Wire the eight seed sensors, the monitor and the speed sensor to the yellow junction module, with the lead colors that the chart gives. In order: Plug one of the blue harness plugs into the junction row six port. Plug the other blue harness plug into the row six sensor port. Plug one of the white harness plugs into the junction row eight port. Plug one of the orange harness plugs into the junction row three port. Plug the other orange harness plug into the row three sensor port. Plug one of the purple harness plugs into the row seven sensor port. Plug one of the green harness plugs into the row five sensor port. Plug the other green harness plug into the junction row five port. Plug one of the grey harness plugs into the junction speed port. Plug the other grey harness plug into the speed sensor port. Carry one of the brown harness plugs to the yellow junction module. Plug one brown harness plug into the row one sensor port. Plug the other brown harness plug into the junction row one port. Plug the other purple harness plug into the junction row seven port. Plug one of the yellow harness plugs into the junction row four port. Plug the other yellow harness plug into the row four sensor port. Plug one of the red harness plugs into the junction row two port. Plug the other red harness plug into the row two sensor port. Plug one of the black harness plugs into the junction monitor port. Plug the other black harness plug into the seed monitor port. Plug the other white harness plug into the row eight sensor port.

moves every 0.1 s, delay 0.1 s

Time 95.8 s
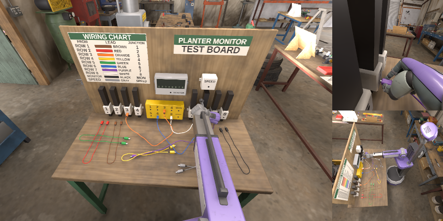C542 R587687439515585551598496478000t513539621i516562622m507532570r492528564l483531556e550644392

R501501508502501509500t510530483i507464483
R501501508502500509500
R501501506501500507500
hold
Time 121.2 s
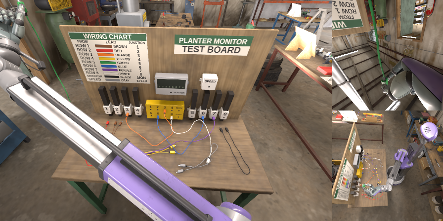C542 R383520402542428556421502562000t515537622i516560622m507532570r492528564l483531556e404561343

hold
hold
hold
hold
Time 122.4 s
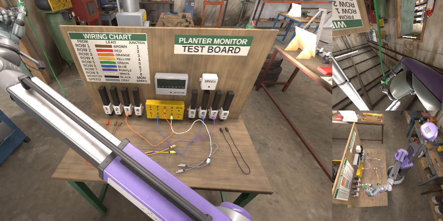C542 R383520402542428556421502562000t517536622i516560622m507532570r492528564l483531556e404561343

Rt503530484i507468485
hold
hold
hold
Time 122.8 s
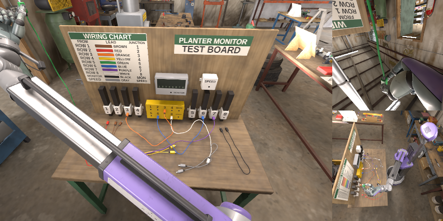C542 R383520402542428556421502562000t517536622i516560622m507532570r492528564l483531556e404561343

hold
hold
hold
hold
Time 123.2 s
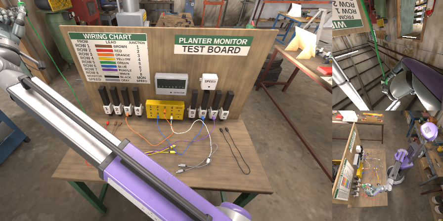C542 R383520402542428556421502562000t517536622i516560622m507532570r492528564l483531556e404561343

hold
hold
Rt502530484
hold
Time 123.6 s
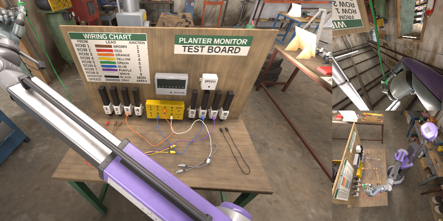C542 R383520402542428556421502562000t517536622i516560622m507532570r492528564l483531556e404561343

hold
hold
hold
hold
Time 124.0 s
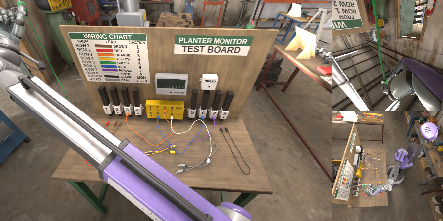C542 R383520402542428556421502562000t516536622i516560622m507532570r492528564l483531556e404561343

hold
R505499499
R519499499
R535499499
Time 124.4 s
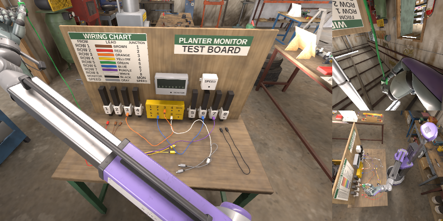C542 R384520402542428556421502562000t516536622i516560622m507532570r492528564l483531556e404561343

R544499498
R545499498
R545500499
R544500499
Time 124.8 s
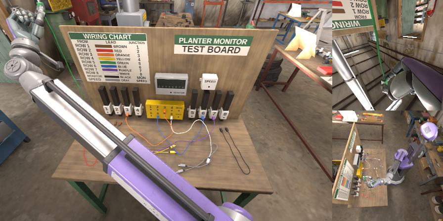C542 R401520402541428556421502562000t516536622i516560622m507532570r492528564l483531556e419562342

R545500499
R544499498
R544499499
R544500499
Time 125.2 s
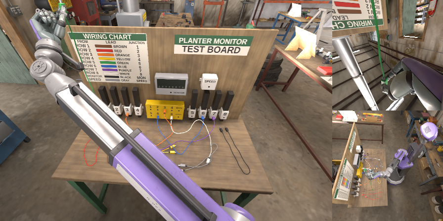C542 R421520401541428556421503562000t516536622i516560622m507532570r492528564l483531556e440563340

R544500499
R544500498
R544500499
R542501499
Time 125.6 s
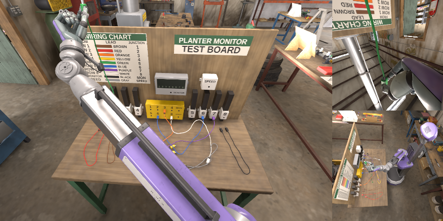C542 R437521401541428556421502562000t516536622i516560622m507532570r492528564l483531556e452564339

R534510501498501503500
R527523503495502505500
R527539506491504507500
R535551508488505509500
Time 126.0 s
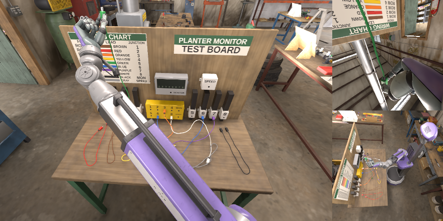C542 R450528402545432558422502563000t516536622i516560622m507532570r492528564l483531556e464568338

R540559510486505510500
R541559510486505511500
R540559510486506511500
R540559510486506512500
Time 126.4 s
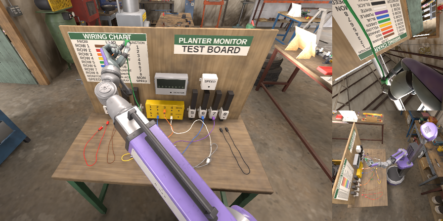C542 R466553406558451565426504568000t516536622i516560622m507532570r492528564l483531556e472580336

R539558511485507513500
R540557511485509515500
R539557511485510516500t502530484i506467484
R539557511484511517500
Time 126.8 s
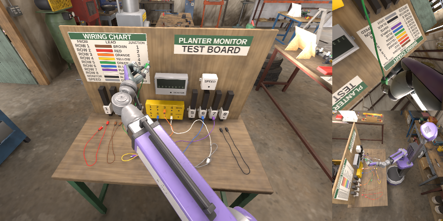C542 R483579411572476566433504574000t516536622i516560622m507532570r492528564l483531556e480591338

R539557512484511517500
R540558512485511518500
R541558512486511519500t507529485
R540557513487510518500
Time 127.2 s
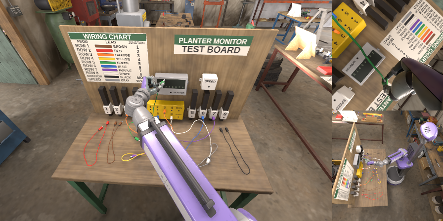C542 R500605415583508555444506583000t510538621i517560622m507532570r492528564l483531556e487599343

R533554516489503514500t511529485i505467484
R526551520492494510500
R523550521494490509500
R523550522494489508500
